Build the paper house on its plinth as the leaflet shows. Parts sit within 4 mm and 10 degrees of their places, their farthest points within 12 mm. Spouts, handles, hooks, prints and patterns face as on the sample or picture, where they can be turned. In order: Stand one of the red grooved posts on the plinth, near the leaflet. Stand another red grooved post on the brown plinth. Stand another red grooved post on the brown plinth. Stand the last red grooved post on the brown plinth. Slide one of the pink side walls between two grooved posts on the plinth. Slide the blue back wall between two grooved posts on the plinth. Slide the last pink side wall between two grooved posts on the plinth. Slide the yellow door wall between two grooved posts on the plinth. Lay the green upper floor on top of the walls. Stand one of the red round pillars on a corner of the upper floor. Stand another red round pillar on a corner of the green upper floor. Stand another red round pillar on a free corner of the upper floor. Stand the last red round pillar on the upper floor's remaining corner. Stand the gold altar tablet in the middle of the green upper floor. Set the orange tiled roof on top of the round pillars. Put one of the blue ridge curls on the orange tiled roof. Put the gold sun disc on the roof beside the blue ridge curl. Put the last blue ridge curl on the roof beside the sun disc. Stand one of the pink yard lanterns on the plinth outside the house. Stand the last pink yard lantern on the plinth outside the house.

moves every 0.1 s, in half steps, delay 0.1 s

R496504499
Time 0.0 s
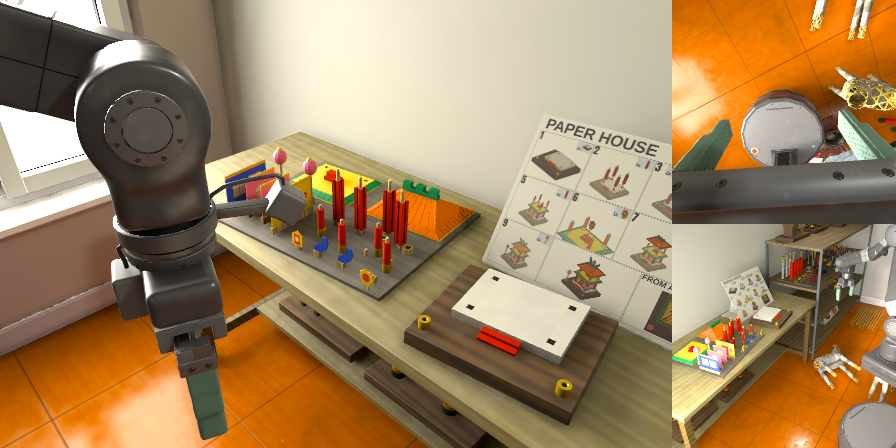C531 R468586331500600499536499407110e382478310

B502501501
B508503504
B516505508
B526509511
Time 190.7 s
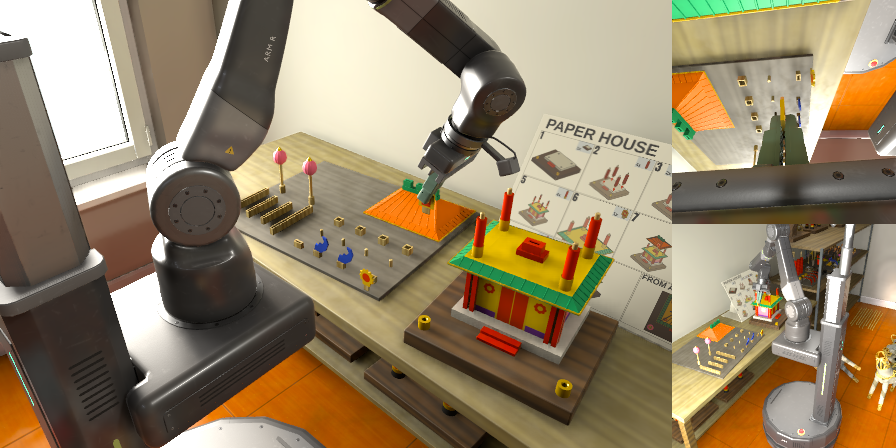C531 R538609452468591528435500424003e493487430

R589476445
R589480445500498500500
R589484445
R589490445
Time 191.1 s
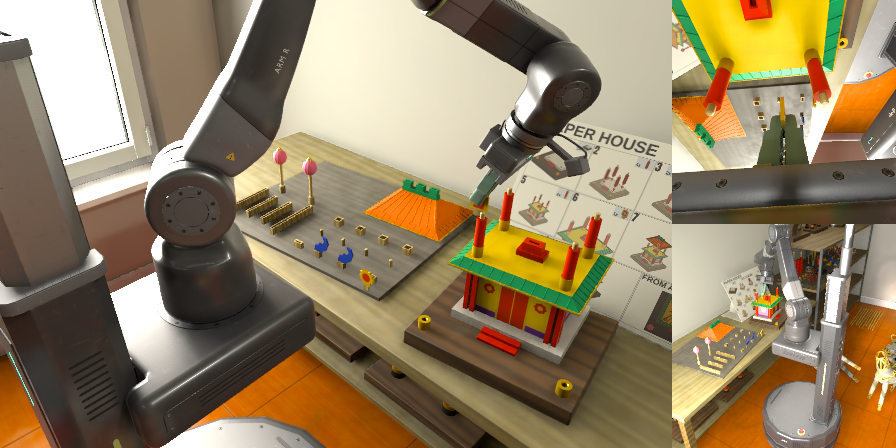C531 R558604440467590527436500423003e503492426

R583502447
R570514453
R546524471
R521524487
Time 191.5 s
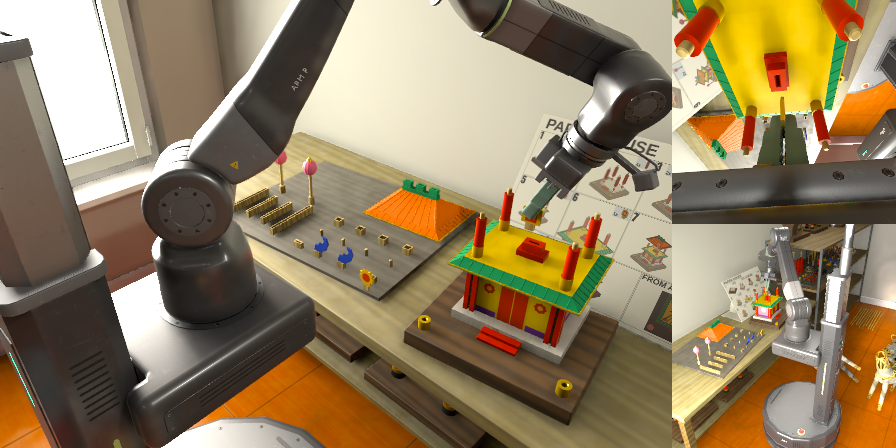C531 R575606429467590527436500423003e515500421

R503514498
hold
R497500500
hold
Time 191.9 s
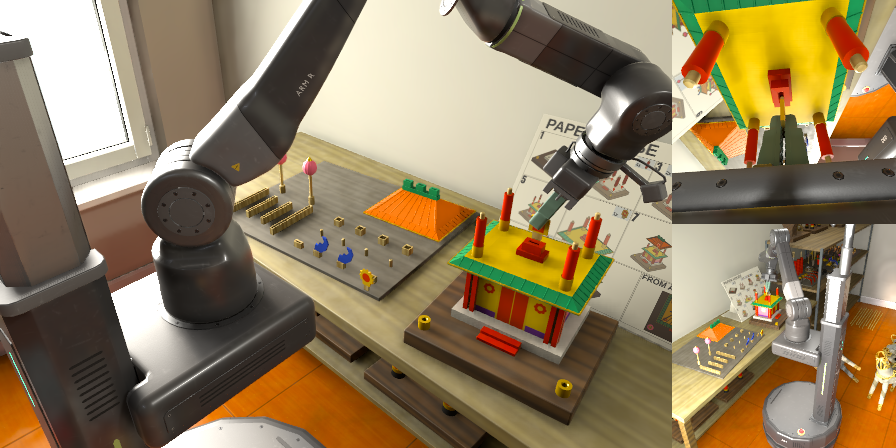C531 R576609428468591527436500423003e519503421

hold
hold
R496496501
hold
R497498502
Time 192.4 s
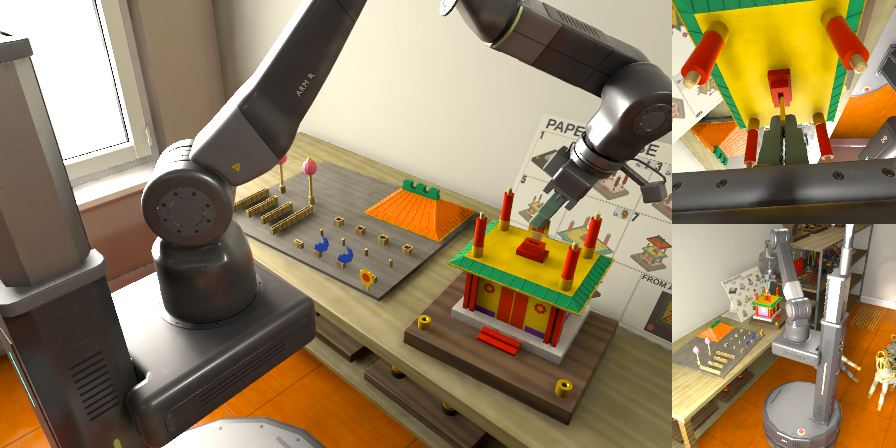C531 R576609428468591527436500423003e518503421

R497498502
hold
hold
R497502500499498498500
R497506502
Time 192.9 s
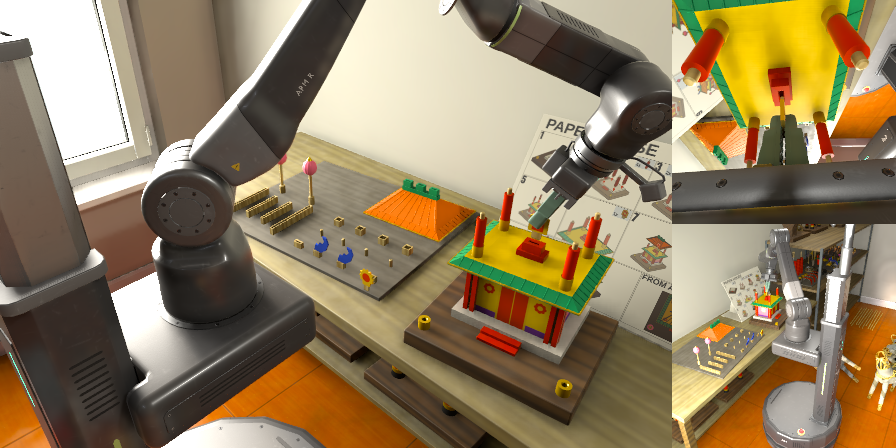C531 R576609429468591527436500423003e518503421

R497508502500500497500
R497508502
R497508500
R497510500
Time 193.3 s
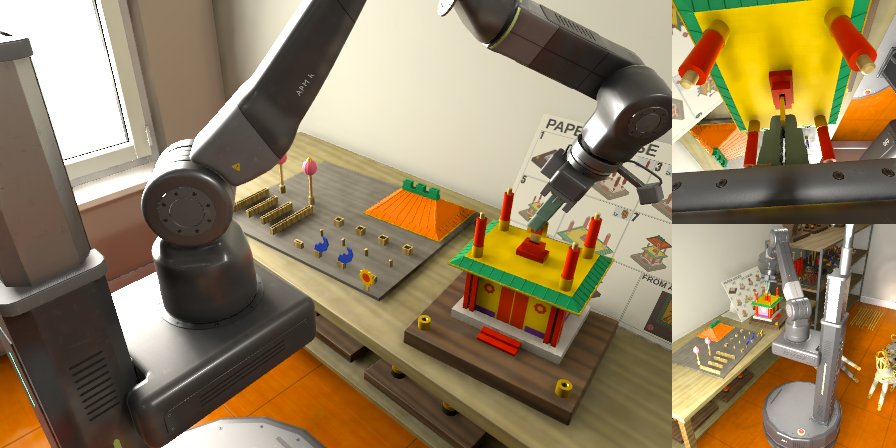C531 R576610429469591527436501423003e519503421

R497510500
R497510500
R497510500
R497510500
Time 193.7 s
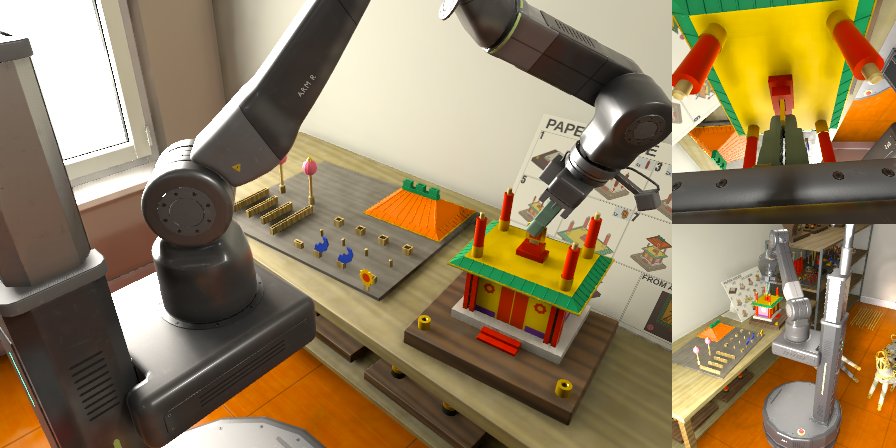C531 R576613429469591527436501423003e520504421

R497506500
hold
hold
R497498500
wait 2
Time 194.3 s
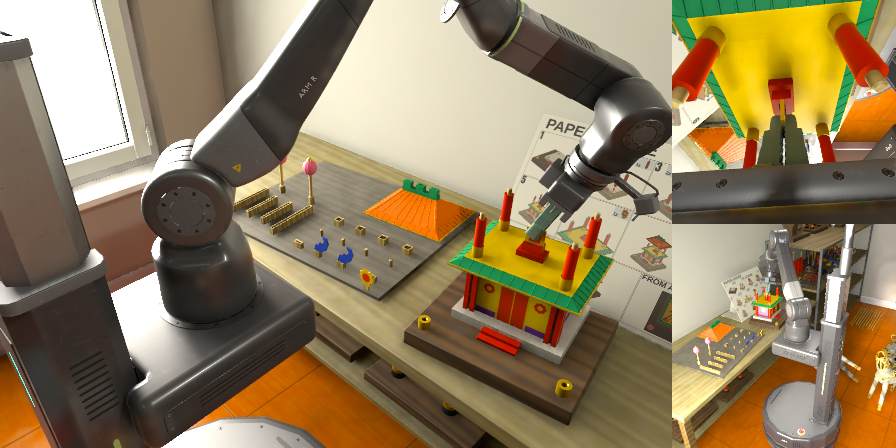C531 R576614429469591527436501423003e520504421

hold
R498498501500500500516
hold
hold
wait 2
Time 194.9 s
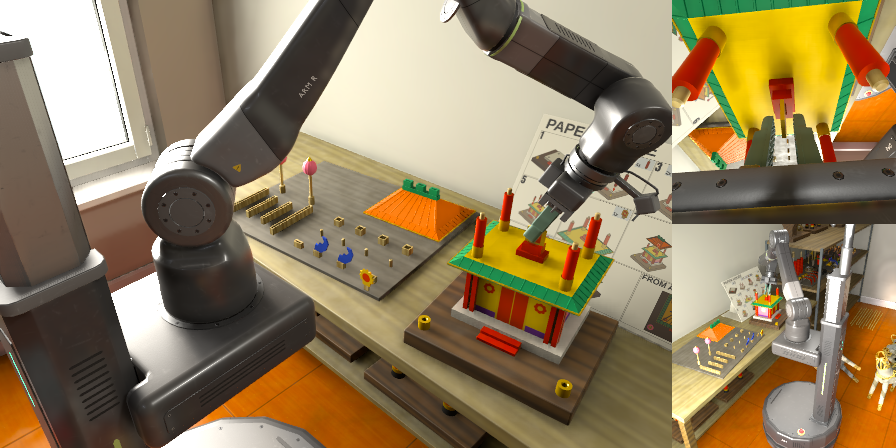C531 R576614429469591527436501423019e520504421

hold
hold
hold
hold
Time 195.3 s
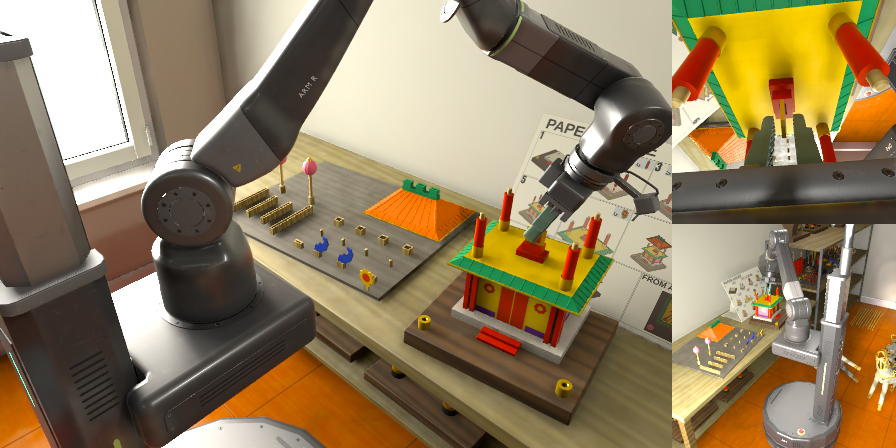C531 R576614429469591527436501423019e520504421

hold
R497488500
R497472500500500500514
R495444504499500498500
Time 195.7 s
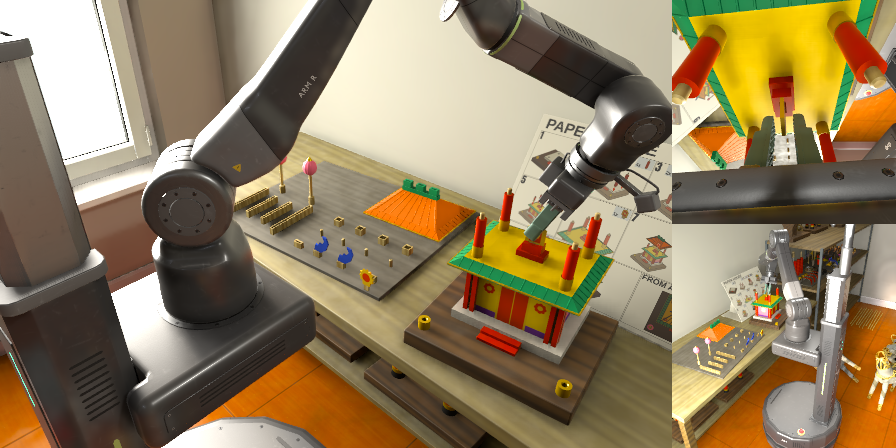C531 R576611429469591527436501423019e519503421

R492424513
R486426538498500497500
R479444565494500495500
R472470587491500492500
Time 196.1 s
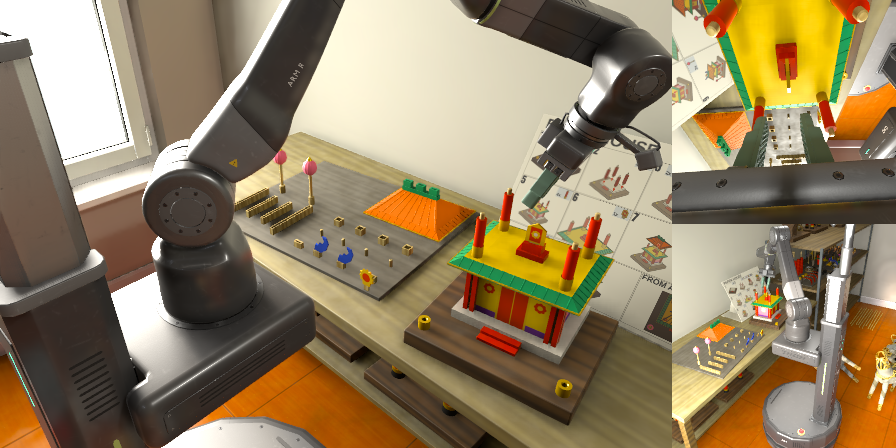C531 R573597437471592525436501423033e510496424

R469492597493500490500
R467508601493500490500
R469518602493502490500
R470526601493502490500
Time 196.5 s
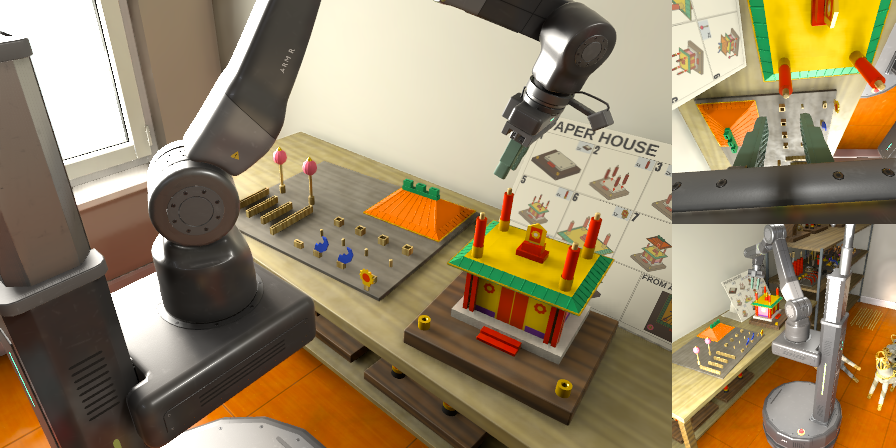C531 R567598458478596519436500423033e502493434

R469530597493500490500
R469534597493500490500
R468536595493500490500
R470540594493500490500
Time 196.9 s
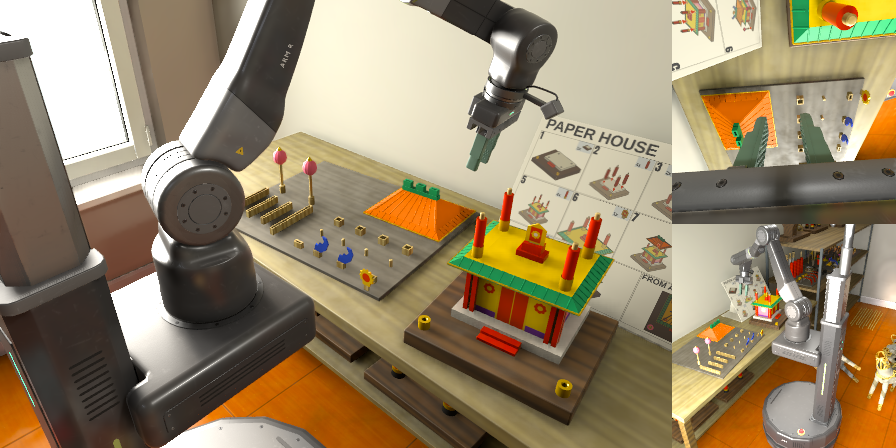C531 R561606479484598513436500423033e499494446

R471542593494502492500
R473544592494502492500
R473546592493500490500
R472548590493500490500
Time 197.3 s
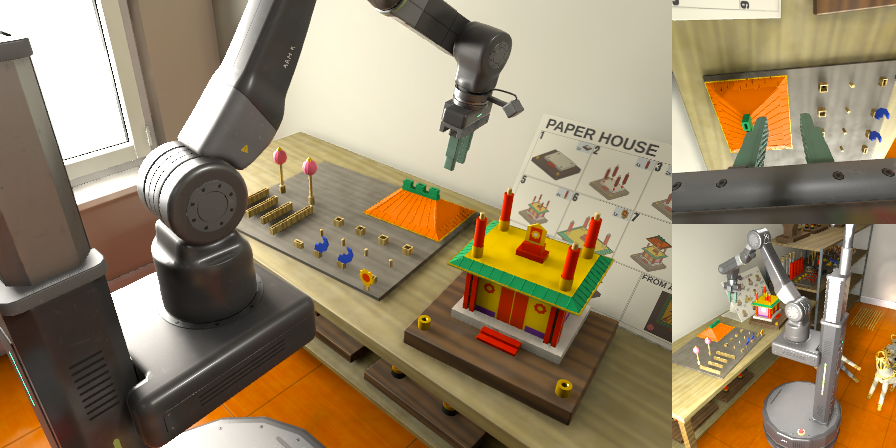C531 R556616499490599508436500424033e498499459

R472552590496500491500
R472554587496500491500
R473556585494500492500
R477556577494500492500
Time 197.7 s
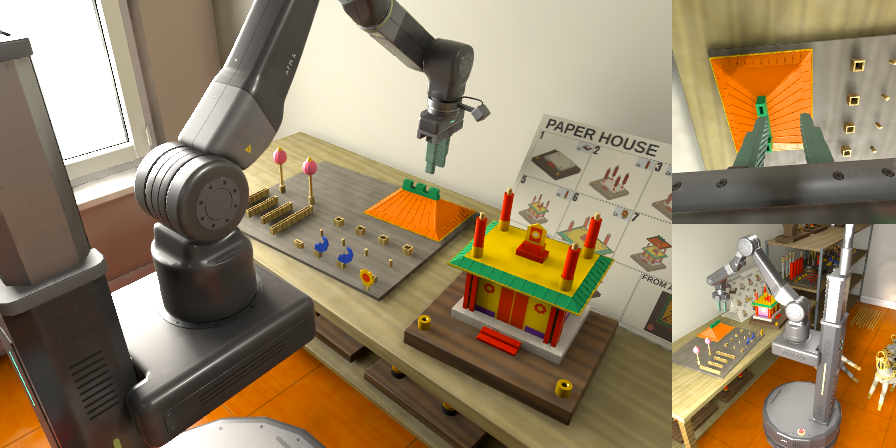C531 R550627518497600503435500424033e496508473

R480556567495500494500
R486544545
R492530523500500497500
R498514507
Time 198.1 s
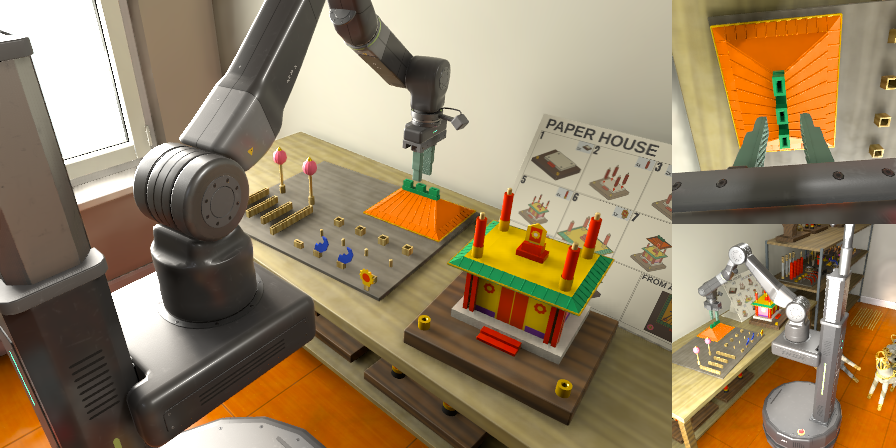C531 R547637528500600500435500424033e496515482

hold
R500498497500500500500
hold
hold
R499506498
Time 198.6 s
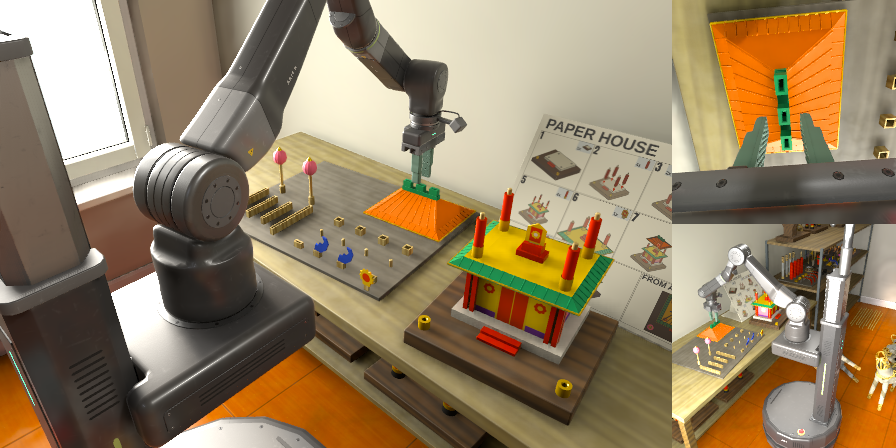C531 R547638529500600500435500424033e496516483

R500514497
R500526497
R500534497
R499530498500502500500
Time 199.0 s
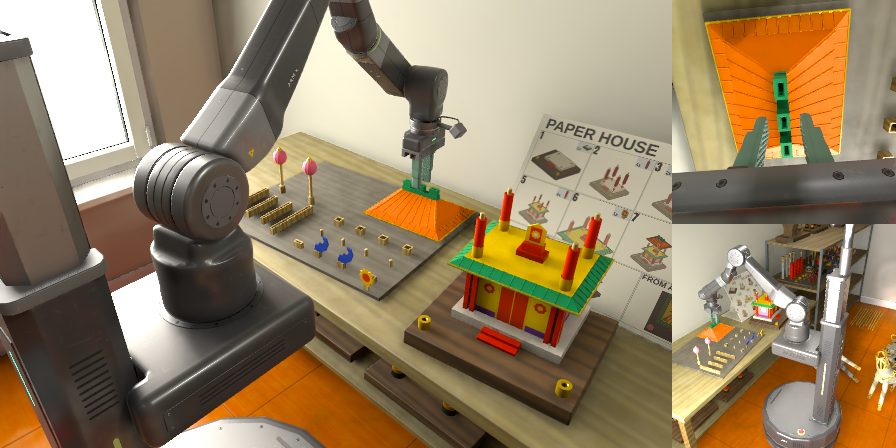C531 R547642528500600500435500424033e497518484

R499518498
R499508498500500500500
hold
hold
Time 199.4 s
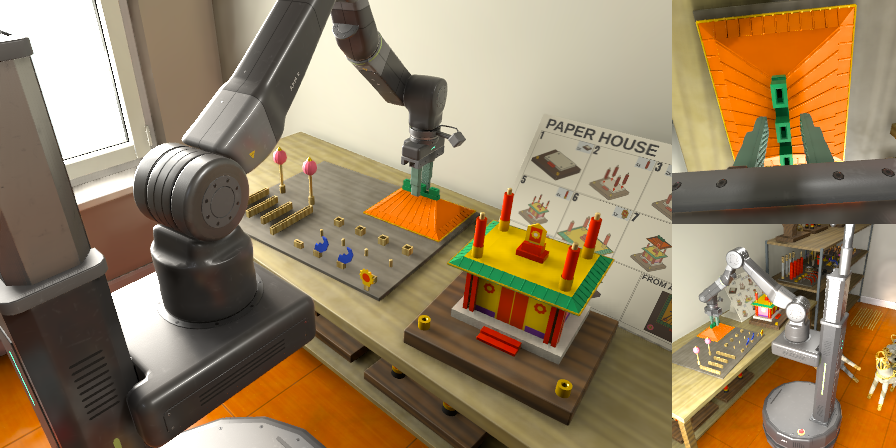C531 R547646528500600500435500424033e498521486

R499498498500500500475
hold
hold
hold
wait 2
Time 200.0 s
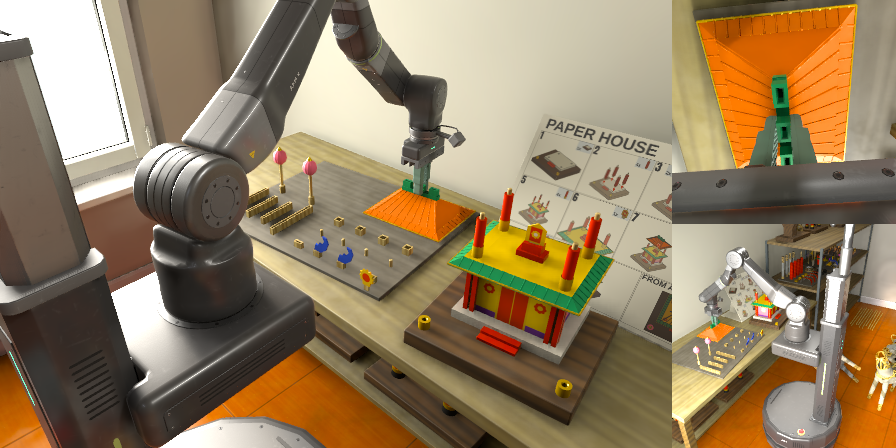C531 R547646528500600500435500424013e498521486

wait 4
R502498499
R503498498
hold
hold
hold
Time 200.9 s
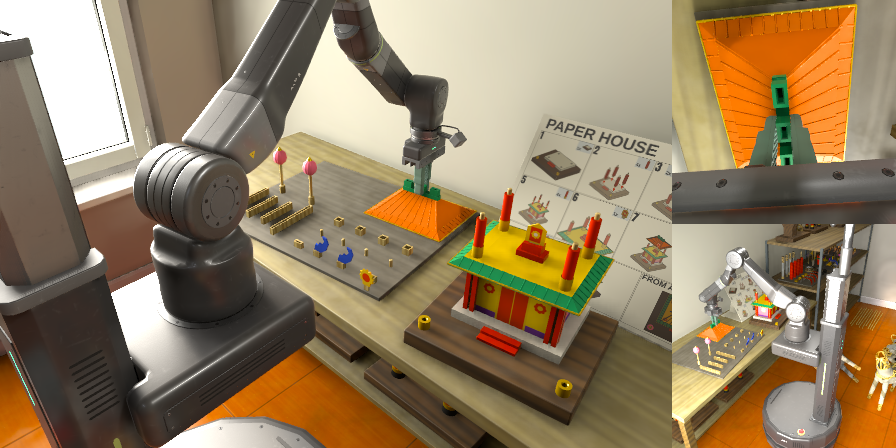C531 R547646528500600500435500424013e498521486

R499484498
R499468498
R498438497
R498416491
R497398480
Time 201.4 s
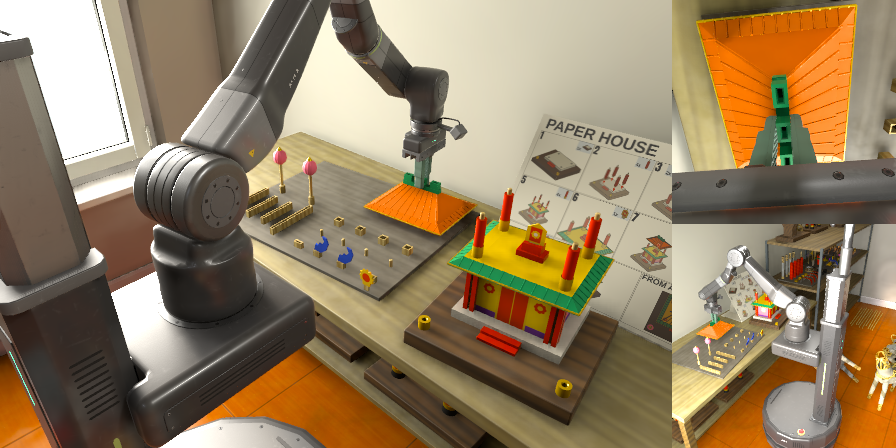C531 R547637528500600500435500424013e495514482

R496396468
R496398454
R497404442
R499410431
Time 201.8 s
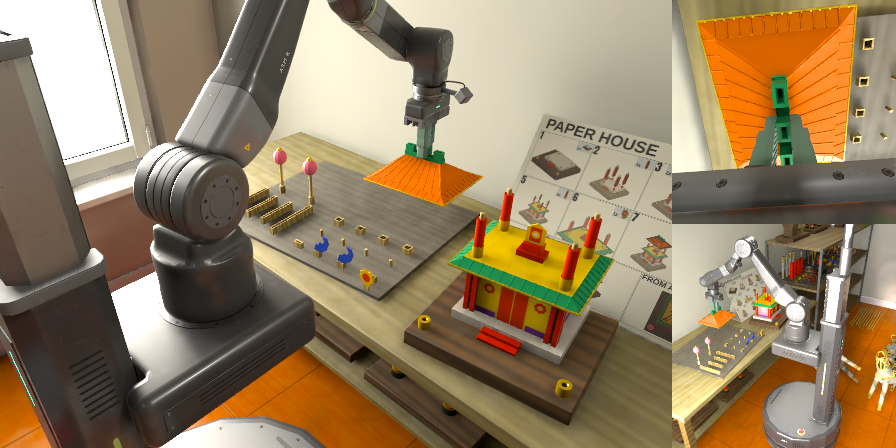C531 R547615520500600500435500424013e489501469

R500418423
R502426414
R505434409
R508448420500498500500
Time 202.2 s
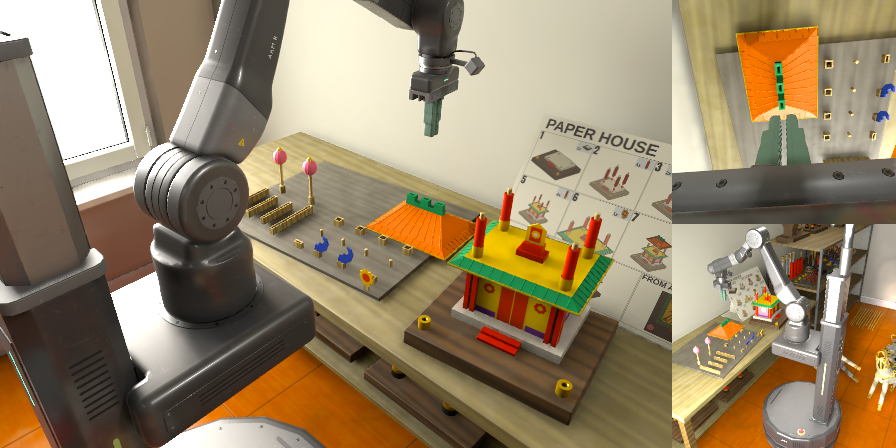C531 R547599503500600500435500424005e484490454

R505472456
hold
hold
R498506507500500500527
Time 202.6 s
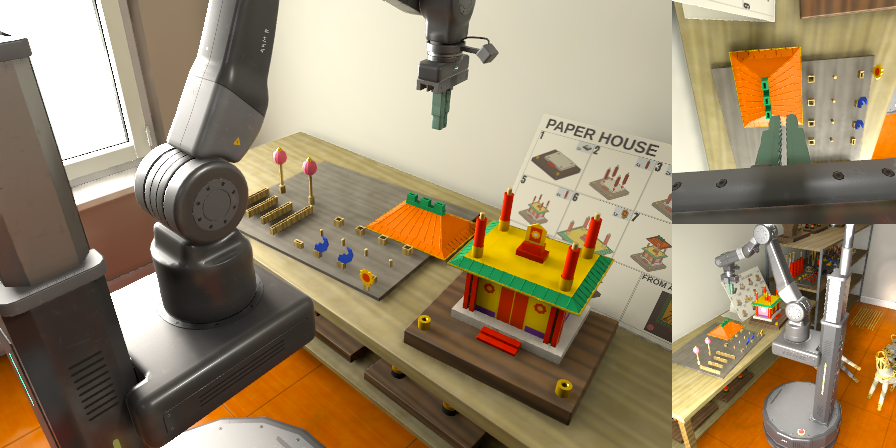C531 R548594496500600501436501423005e482488450

R497518517
R497542530
R497566540500502500500
R495584544
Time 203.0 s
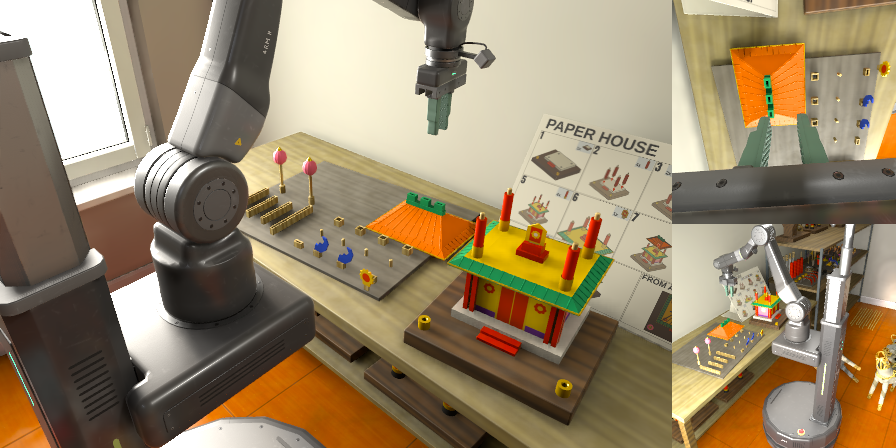C531 R548600500500600501436500423032e486492456

R495592541500502500500
R496598532
R497600527
R497596517
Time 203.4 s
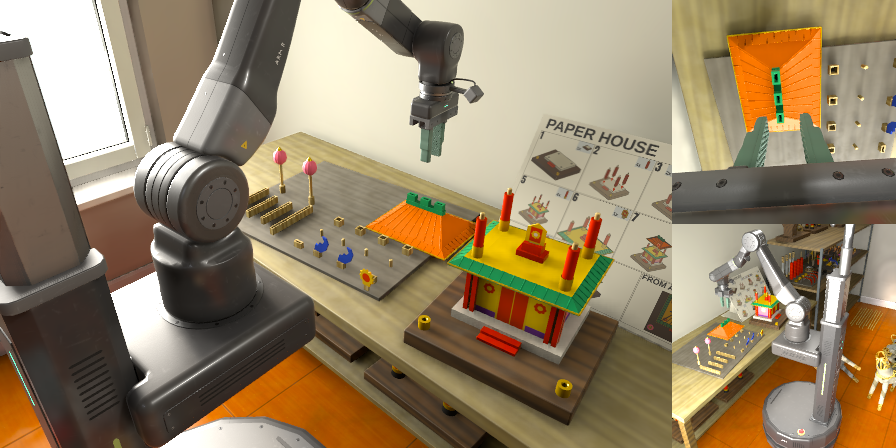C531 R547618508500600500435500424032e491499465

R498586511
R498562504
R498538501
R497516500
